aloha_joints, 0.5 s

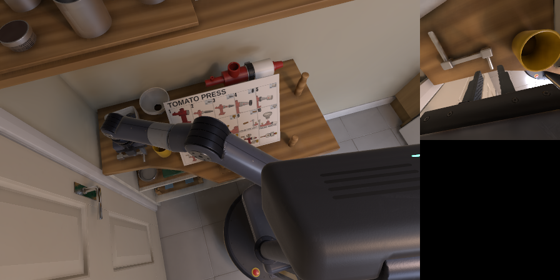R joints -56 63 41 0 76 -120, 409 527 82, 0 0 -100, -6 -100 0, 30. Torso joints 570. Base. Camera -21 281 974, 41 -4 -91, -25 -97 -7
[-0.986, 1.103, 0.711, 0.000, 1.328, -2.100, 0.27, 0.570, 0.000, 0.000, 0.000]

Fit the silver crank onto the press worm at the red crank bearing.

[-0.986, 1.173, 0.748, 0.004, 1.215, -2.110, 0.27, 0.570, 0.000, 0.000, 0.000]
